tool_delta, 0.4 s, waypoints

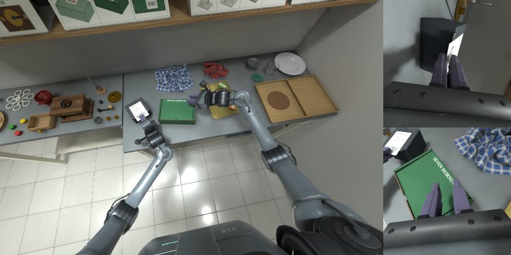R -6 620 413, -73 57 37, 45 0 89, 24. L -286 678 324, -55 35 76, -20 -94 28, 9. Base. Camera 756, 0 93 36, 100 0 0

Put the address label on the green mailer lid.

R500500500 L500500500500499501492 B500500500
